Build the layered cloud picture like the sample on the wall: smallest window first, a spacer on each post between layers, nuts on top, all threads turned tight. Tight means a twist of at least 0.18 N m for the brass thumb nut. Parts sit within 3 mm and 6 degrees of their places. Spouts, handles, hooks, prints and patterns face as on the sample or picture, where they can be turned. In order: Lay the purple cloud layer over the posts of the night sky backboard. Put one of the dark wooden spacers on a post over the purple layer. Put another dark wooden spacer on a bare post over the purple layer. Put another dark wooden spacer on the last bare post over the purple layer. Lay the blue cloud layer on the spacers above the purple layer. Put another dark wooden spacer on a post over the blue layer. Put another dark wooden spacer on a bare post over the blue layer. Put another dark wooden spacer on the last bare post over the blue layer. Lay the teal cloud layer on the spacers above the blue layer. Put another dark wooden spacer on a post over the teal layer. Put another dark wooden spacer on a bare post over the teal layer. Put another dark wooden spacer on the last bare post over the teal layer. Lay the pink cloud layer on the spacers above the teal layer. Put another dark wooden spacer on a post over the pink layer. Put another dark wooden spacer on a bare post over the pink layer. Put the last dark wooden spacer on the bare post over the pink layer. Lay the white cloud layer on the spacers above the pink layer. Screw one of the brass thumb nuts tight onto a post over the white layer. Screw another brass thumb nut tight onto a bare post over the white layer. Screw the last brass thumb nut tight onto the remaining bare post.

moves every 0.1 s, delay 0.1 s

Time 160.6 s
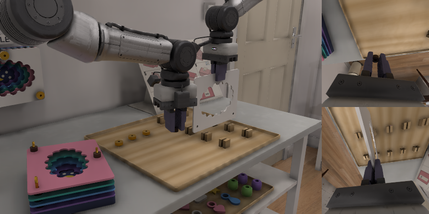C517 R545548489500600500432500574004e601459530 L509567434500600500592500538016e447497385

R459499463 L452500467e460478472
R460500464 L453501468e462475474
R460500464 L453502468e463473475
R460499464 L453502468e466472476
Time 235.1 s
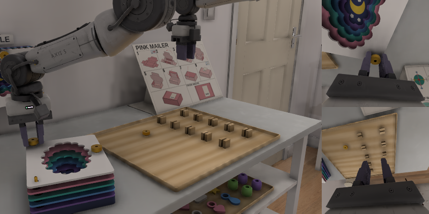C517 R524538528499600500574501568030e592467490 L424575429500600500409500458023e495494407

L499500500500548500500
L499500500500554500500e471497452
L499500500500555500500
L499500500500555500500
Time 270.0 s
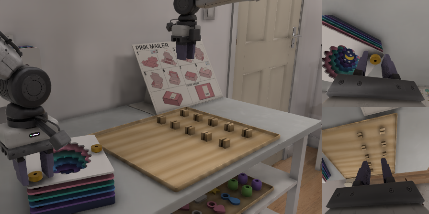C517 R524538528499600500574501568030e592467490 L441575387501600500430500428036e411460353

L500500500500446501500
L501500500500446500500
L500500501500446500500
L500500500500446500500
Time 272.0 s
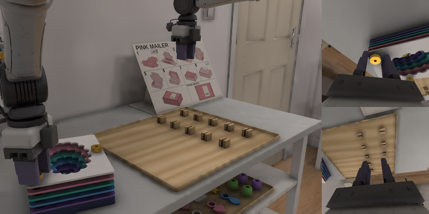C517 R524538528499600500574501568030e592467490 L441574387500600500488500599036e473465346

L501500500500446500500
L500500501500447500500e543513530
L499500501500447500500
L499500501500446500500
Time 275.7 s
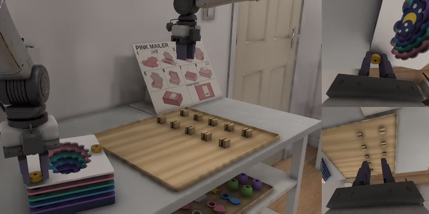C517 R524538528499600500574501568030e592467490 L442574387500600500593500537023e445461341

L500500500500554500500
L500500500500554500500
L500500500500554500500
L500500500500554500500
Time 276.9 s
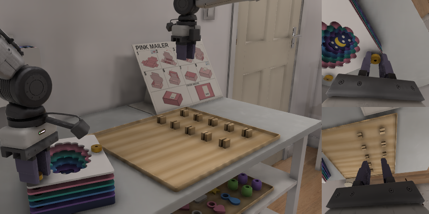C517 R524538528499600500574501568030e592467490 L442574387500600500460500408023e415460350

L500501500500554500500
L500501500500555500500
L500501500500554500500
L500501500500552500500
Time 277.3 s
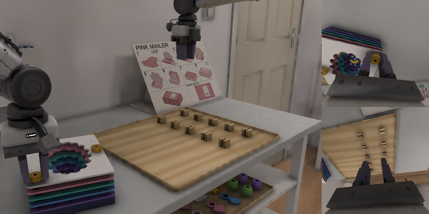C517 R524538528499600500574501568030e592467490 L442574387500600500404500472023e407461356

L500501500500544500500
L500501500500532500513
L500501500500516500500
L500501500500502500500
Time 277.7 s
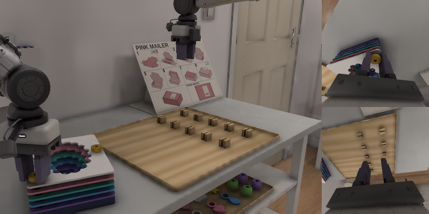C517 R524538528499600500574501568030e592467490 L442575387500600500402500518024e404461359

L500500501500488500500
L500500501500476500500
L501500500500462500500
L501500500501452500500
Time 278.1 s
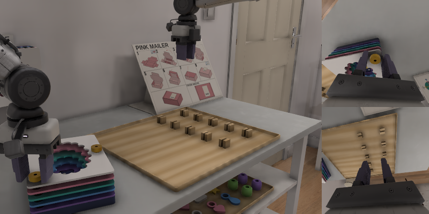C517 R524538528499600500574501568030e592467490 L441575387500600500400500496036e405461358

L500500500501447500500
L500500500500446500500
L500500500500446500500
L500500500500446500500
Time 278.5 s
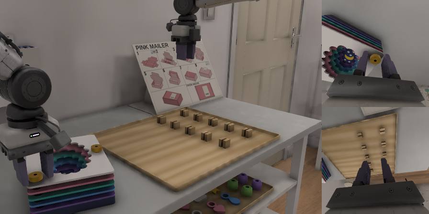C517 R524538528499600500574501568030e592467490 L442575387500600500431500428036e411461353

L500500500500446500500
L500500500500445500500
L500500500500445500500
L500500500500446500500
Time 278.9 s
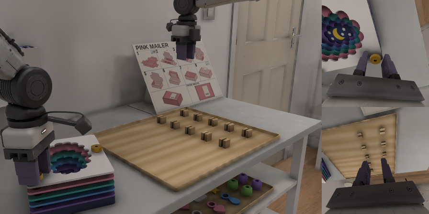C517 R524538528499600500574501568030e592467490 L442575387500600500502500400036e417460349

L500500501500446500500
L500500500500446500500
L500500500500446500500
L500500500500446500500
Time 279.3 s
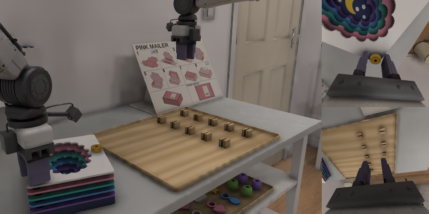C517 R524538528499600500574501568030e592467490 L441575387500600500572500431036e425460345

L500500500500446500500
L500500500500446500500
L500500500500446500500
L501500500500446500500
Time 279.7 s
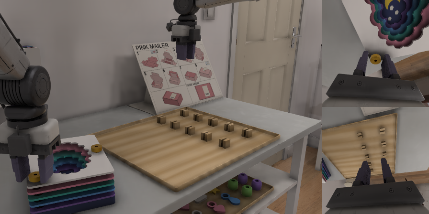C517 R524538528499600500574501568030e592467490 L441575387500600500600500502036e435460342

L501500500500446500500
L500500500499446500500
L500500501499446500500
L500500501500446500500
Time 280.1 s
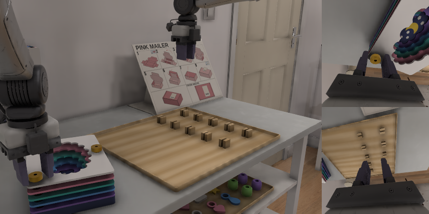C517 R524538528499600500574501568030e592467490 L441575387500600500569500572036e449461341

L500500500500446501500
L500500500500446501500
L500501500500446500500
L500501500500447500500
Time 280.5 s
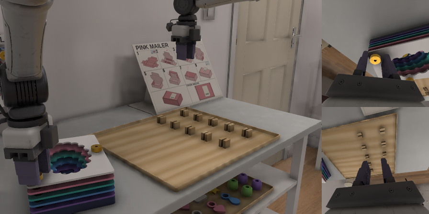C517 R524538528499600500574501568030e592467490 L442574387500600500497500600036e468464344

L500500500500447500500e545512525
L501500500500446500500
L500500500500446501500
L499500501499446501500e539515539
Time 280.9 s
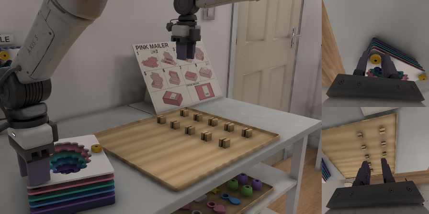C517 R524538528499600500574501568030e592467490 L442575386500600500428500569036e487469354

L500500501499446500500
L499500500500446500500
L500501501500446500500
L500501501500448500500e519515547
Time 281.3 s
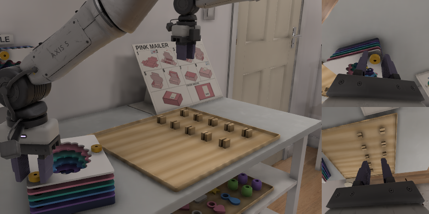C517 R524538528499600500574501568030e592467490 L441575387500600500400500497036e502475372

L500500501500458500500
L500500499499469500464
L500500499499484500500
hold
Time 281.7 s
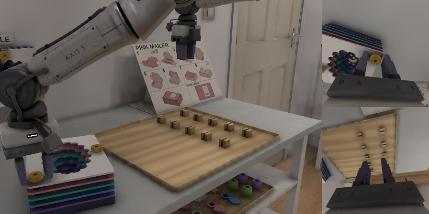C517 R524538528499600500574501568030e592467490 L442575387500600500417500445036e508481388

L499499499500501500500
L500500500
hold
hold
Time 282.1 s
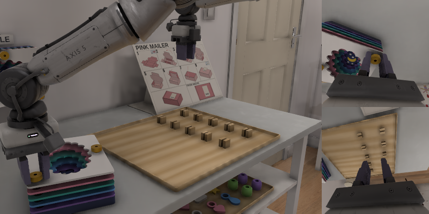C517 R524538528499600500574501568030e592467490 L442575387500600500417500444024e508481390

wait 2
L500500500500512501500
L500500500500524501500
L499500500500538500500e489489463
L499500501500548500500
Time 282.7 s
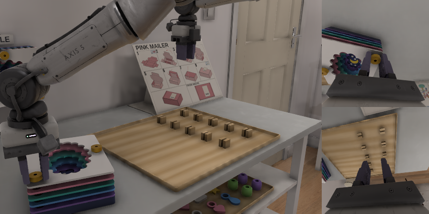C517 R524538528499600500574501568030e592467490 L442575387500600500406500465023e506478381

L500500501500553500500
L500500501500554500500e472484453
L500500501500554500500
L500500501500554500500
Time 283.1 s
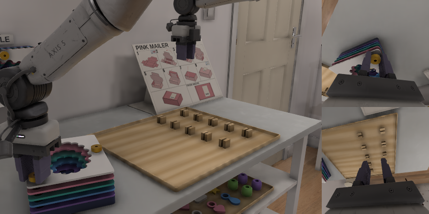C517 R524538528499600500574501568030e592467490 L442575387500600500405500531023e499474366

L500500501500554500500e458486462
L500500501500554500500
L500500501500553500500
L500500501500553500500
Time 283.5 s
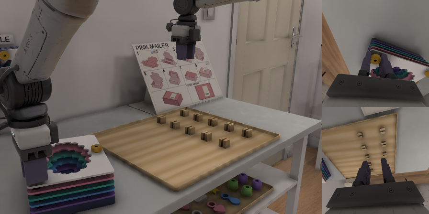C517 R524538528499600500574501568030e592468490 L441575387500600500454500589023e482468350

L500500501500554500500
L500500501500554500500
L500500500500554500500
L500500500500554500500
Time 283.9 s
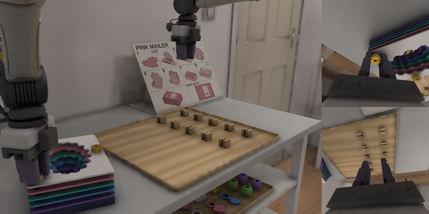C517 R524538528499600500574501568030e592468490 L441575387500600500531500595023e463463342

L500500500500553500500
L500501500500554500500
L500501500500554500500
L500501500500554500500
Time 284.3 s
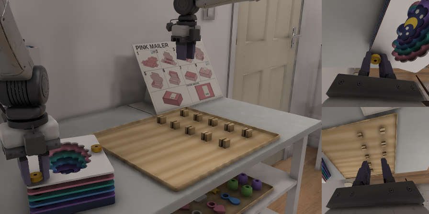C517 R524538528499600500574501568030e592468490 L441575387500600500589500546023e445461341

L500501500499554500500
L500501500500554500500
L500501500500554500500
L500501500500554500500
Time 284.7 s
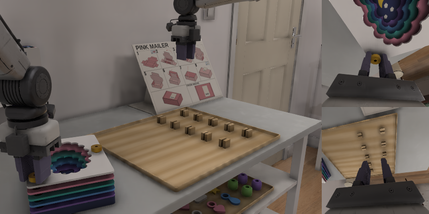C517 R524538528499600500574501568030e592468490 L442575387500600500592500460023e429460344

L500501500500553500500
L500501500500554501500
L500501500500554501500
L500501500500554500500
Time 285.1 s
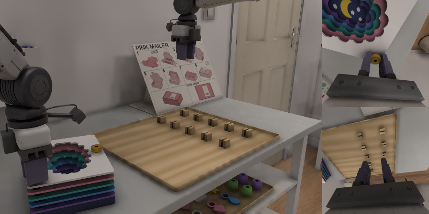C517 R524538528499600500574501568030e592468490 L442575387500600500546500411023e422460346

L500501500500554500500
L500501500500554500500
L500501500500554500500
L500501500500554500500
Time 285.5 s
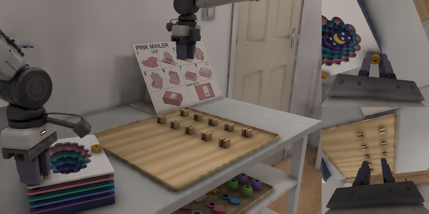C517 R524538528499600500574501568030e592468490 L442575387500600500461500408023e413460351

L500501500500554500500
L500501500500555500500
L500501500500554500500
L500501500500552500500
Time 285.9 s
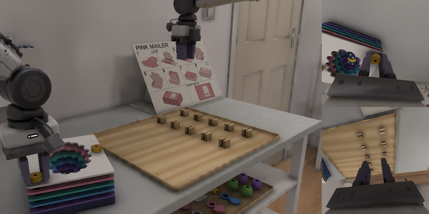C517 R524538528499600500574501568030e592468490 L442575387500600500411500454023e409461355

L500501500500543500500
L500501500500531500513
L500501500500516500500
L500501500500503500500
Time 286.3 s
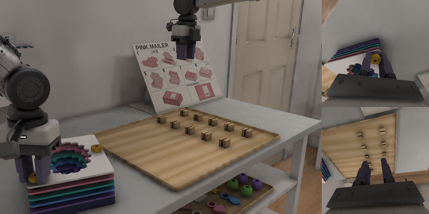C517 R524538528499600500574501568030e592468490 L441575387500600500402500518023e404461359

L500501500500488500500
L500500501500476500500
L501500501500462500500
L501500501500452500500
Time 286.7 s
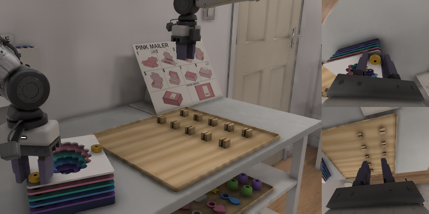C517 R524538528499600500574501568030e592468490 L441575387500600500400500503036e405461358

L501500500500447500500
L500500500500446500500
L500500500500445500500
L500500500500446501500
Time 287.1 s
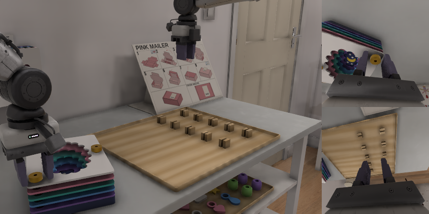C517 R524538528499600500574501568030e592468490 L442575387500600500424500435036e411461353

L500500500500446501500
L500500501500446500500
L500500501500445500500
L500500500500446500500
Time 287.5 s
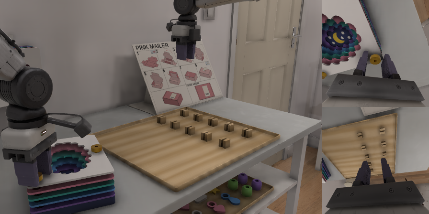C517 R524538528499600500574501568030e592468490 L442575387500600500492500400036e417460349

L500500500500446500500
L500500500500446500500
L500500500500446501500
L501500500500446500500
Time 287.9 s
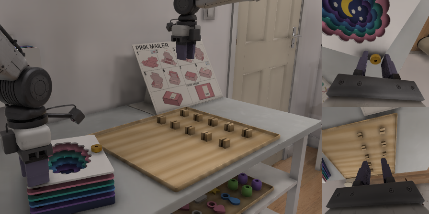C517 R524538528499600500574501568030e592468490 L441575387500600500565500424036e425460346

L500500500500446500500
L499500500500446500500
L500500500500445500500
L500500500500446500500
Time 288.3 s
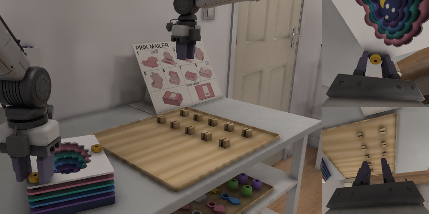C517 R524538528499600500574501568030e592468490 L441575387500600500600500492036e435460342

L500500500500446500500
L500500500500446500500
L501501500500446500500
L500501501500446501500
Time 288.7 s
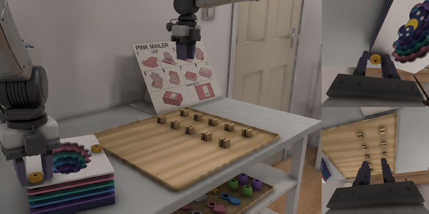C517 R524538528499600500574501568030e592468490 L441575387501600500576499565036e449461341

L500500500499446501500
L500500500500446500500e544508511
L500500500500447500500
L500500500500447500500
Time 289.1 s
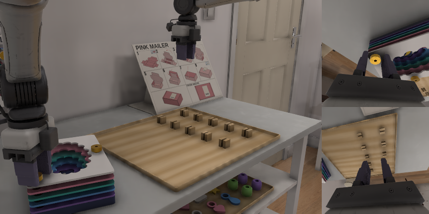C517 R524538528499600500574501568030e592468490 L442575387500600500507500600036e468464344

L501500501500446500500
L500500501500446500500
L499500500500446500500e541514534
L500500500500446500500
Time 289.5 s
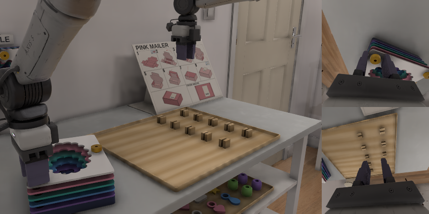C517 R524538528499600500574501568030e592467490 L442575387500600500435500576036e487469354

L500500500499446500500
L500501501499446500500e531516546
L499501501499447501500
L500500500499448501500
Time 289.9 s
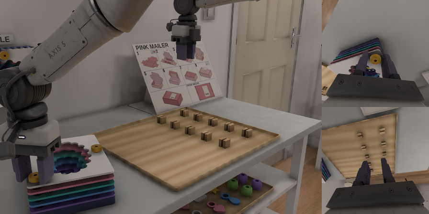C517 R524538528499600500574500568030e592467490 L441575387500600500400500497036e504477377

L501500501500457500500e513511539
L500500501500469500464
L499500498500485500500
L499500500500497500500
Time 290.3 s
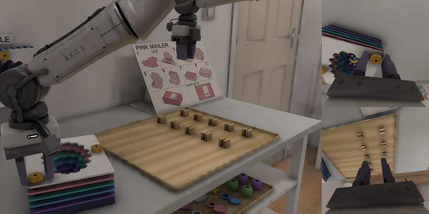C517 R524538528499600500574500568030e592467490 L442575387500600500415500447036e508480388

hold
hold
hold
hold
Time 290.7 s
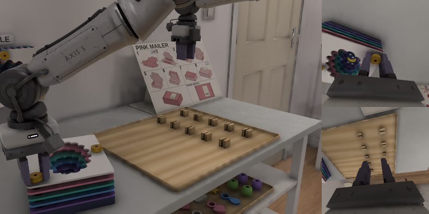C517 R524538528499600500574501568030e592467490 L442575387500600500417500445024e508481389

hold
hold
L500500500500511500500
L500500500500524500500
L500500500500538500500
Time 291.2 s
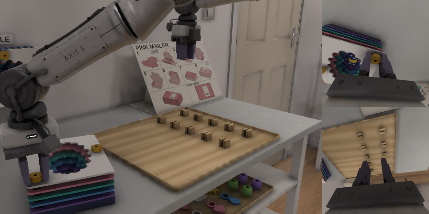C517 R524538528499600500574501568030e592467490 L442575387500600500411500454023e507480388

L500500500500549500500e483486454
L500500500500554500500
L500500500500555500500
L500500500500554500500e466484455
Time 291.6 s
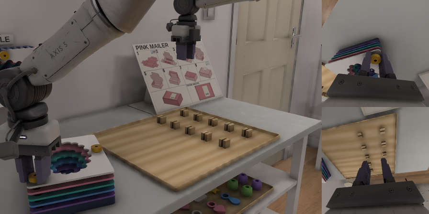C517 R524538528499600500574501568030e592467490 L442575387500600500405500531023e498474366

L500500500500554500500
L499500500500555500500
L499500500500555500500
L499500500500555500500
